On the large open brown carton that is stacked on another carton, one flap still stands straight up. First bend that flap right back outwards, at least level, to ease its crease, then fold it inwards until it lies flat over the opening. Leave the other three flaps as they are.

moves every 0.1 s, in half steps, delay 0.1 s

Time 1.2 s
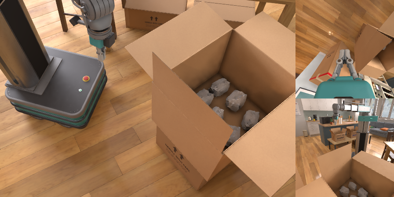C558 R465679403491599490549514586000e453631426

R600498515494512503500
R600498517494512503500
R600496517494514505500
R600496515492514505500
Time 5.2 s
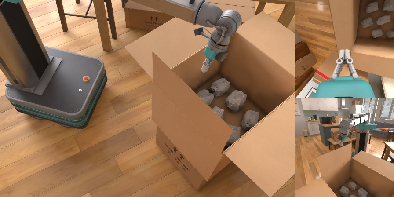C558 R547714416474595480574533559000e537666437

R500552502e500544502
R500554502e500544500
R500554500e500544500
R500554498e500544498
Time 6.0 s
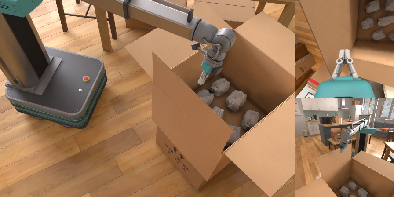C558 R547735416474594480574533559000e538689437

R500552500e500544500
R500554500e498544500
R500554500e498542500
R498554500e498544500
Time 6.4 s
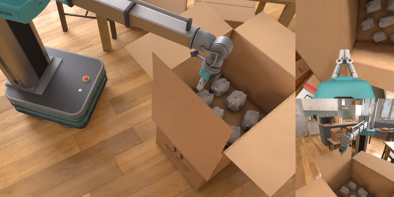C558 R547744416474594480574533559000e538696437

R498554500e498544500
R500554500e500544500
R500550500e500542500
R500544500e502544502
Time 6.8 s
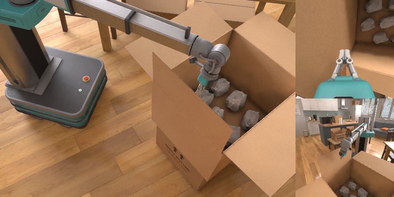C558 R547755416474594479574533559000e538709437

R500534500e502536504
R500522500e502524502
R500510500e500512500
R500504500
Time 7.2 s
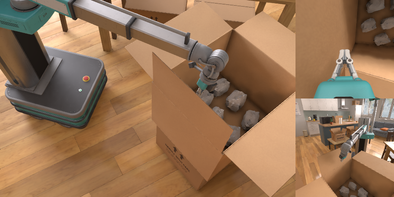C558 R547761416473594479574534559000e538715437

hold
hold
R485498489
R468500477502500498500
R450502463504500496500
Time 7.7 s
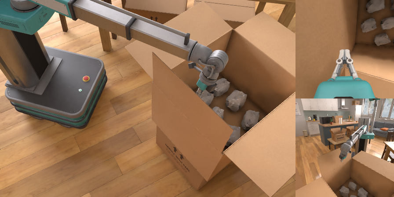C558 R545761414473594479574534559000e535715435

R439504453505500491500
R433506448509500489500
R433506446511500485500
R430508444514500483500
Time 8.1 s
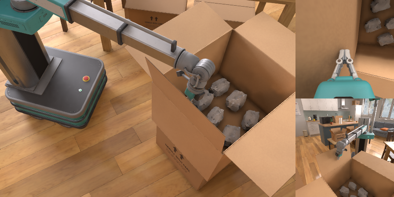C558 R532762404480597484576526560000e518715423

R426508443516500478500
R426506441516500478500
R424502441516500480500
R424500443516500480500
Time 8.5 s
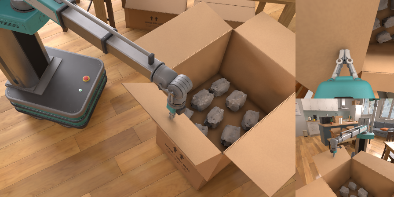C558 R516764391495600496578506562000e496715406

R428498444516500478500
R441494453520500474500
R457490466521500472500
R474486478523500472500
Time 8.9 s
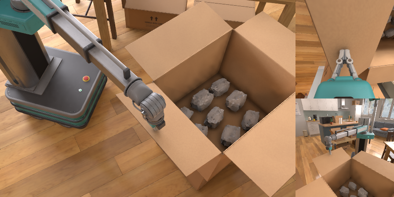C558 R502763380514598511577483561000e476715391

R485480489523500472500
R491476495523500472500
R496472496523500470500
R498470496523500470500
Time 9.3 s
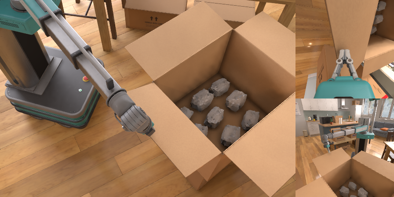C558 R499759378532591526571459557000e468715384

R498466498523500470500
R496460498523500472500
R498456498523500472500
R498454498523500470500
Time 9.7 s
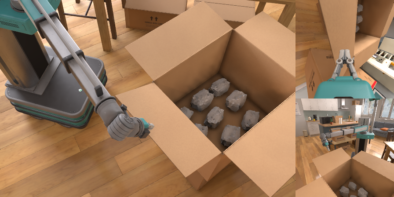C558 R498752377551576540559435547000e459715377

R498452498523500470500
R498448498523500470500
R498448498523500472500
R500456500520500476500
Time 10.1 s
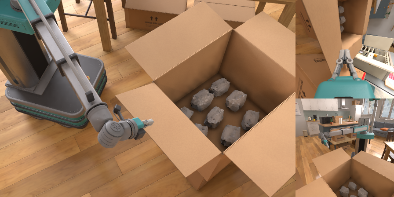C558 R497740376567552553540414532000e451715371

R500468500514500483500
R500482500
R500494500502500498500
hold
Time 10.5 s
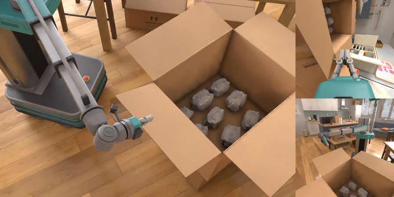C558 R497734376572540557531408525000e449715369

hold
R498502500
R498510500e498512500
R500520500e500522500
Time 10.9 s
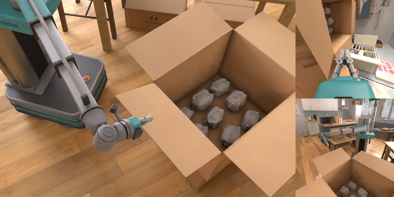C558 R497735376572540557531408524000e449716369

R502530500e500530500
R500540500e500538502
R500548500e500542502
R500556500e502544502
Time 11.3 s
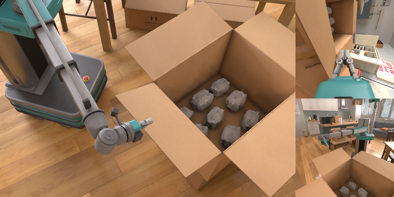C558 R497742376572540557531408525000e449721369

R500554500e502544502
R500552500e500544502
R500548500e500542502
R500550500e500542502
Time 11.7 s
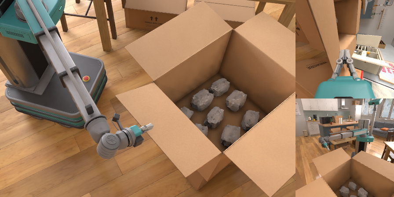C558 R497754376571541557532409525000e450734370

R498550500e500542502
R498550500e498542502
R500548500e500544500
R500548500e500544500
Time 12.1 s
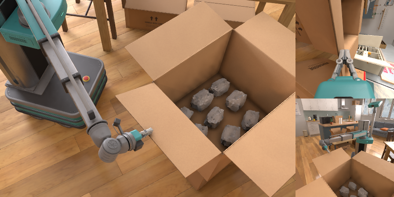C558 R497764376571541557532409525000e449744370

R500550500e500544502
R500552500e500544502
R500548500e500544500
R500548500e500542502
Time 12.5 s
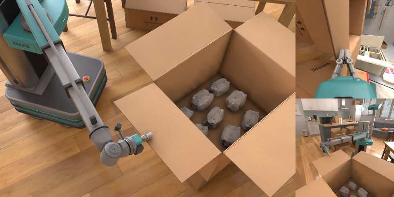C558 R497773376571541557533409526000e449751370

R500550500e500544502
R500550500e500544502
R500546500e500544500
R500540500e498544500
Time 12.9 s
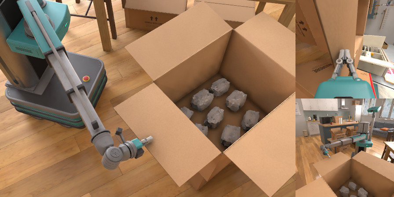C558 R497784376572541557532409525000e449764370

R500532500e498538500
R500520500e498522500
hold
hold
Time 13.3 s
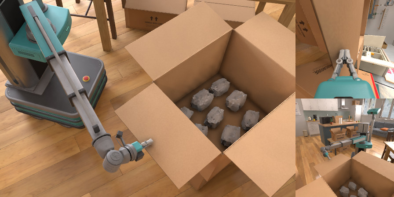C558 R497789376572540557531408524000e449769369

hold
hold
R489494493502500498500
R476490484504500496500
R463494471
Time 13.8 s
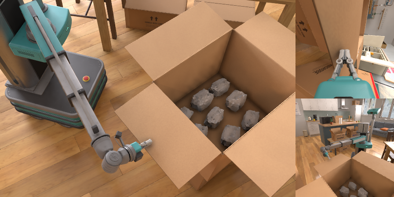C558 R496788375572538557530408523000e448769369

R459504466498500502500
R459518468491500509500
R470534477486500517500
R487544489482500524500
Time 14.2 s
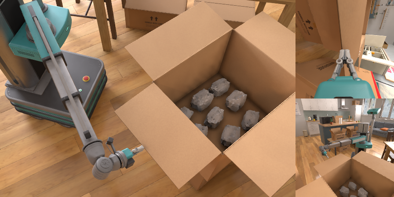C558 R487790368571543556534410527000e441769363

R502548502478500526500
R517546514480500526500
R526536520484500522500
R524514518493500507500
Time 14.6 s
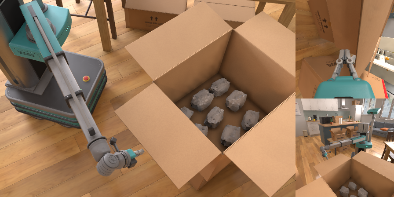C558 R489800370561563548549422539000e445769366

R515488515505500493500
R509468507514500483500
R504452504522500474500
R504444504523500470500
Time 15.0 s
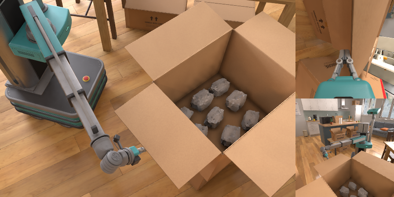C558 R492797372565556551544417535000e448769369

R509440507523500470500
R513438509523500470500
R515438513523500470500
R522436518523500470500
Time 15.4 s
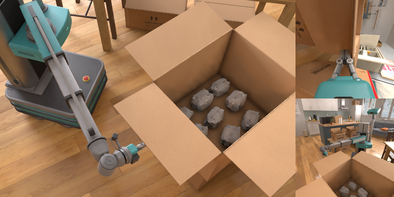C558 R494782374576526560520404517000e445769366

R531434525523500470500
R543436534523500470500
R554436543523500472500
R565440550522500474500
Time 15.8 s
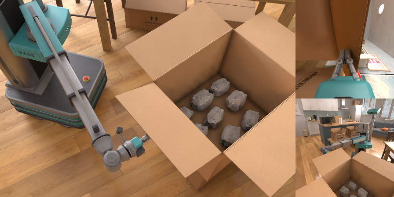C558 R503768381579498562498400499000e452769372

R570448556520500476500
R576458559514500481500
R578468563511500485500
R580478563509500489500
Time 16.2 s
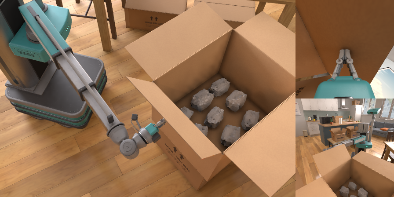C558 R520759394577479561484402487000e467769384

R580484565505500493500
R580492563
R580498565
R580502565
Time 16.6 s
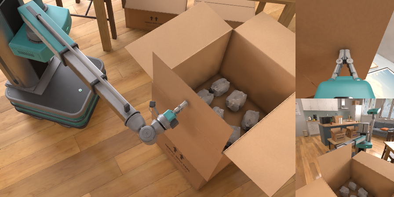C558 R538757408576475560481403485000e483769396

R580508565496500504500
R578520561493500509500
R576530559489500515500
R572544558484502522500
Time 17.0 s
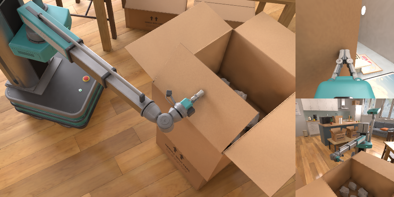C558 R553760420577481561485402488000e495769405

R567556554478500526500
R556562543477500528500
R543564532477500528500
R531562525477500528500
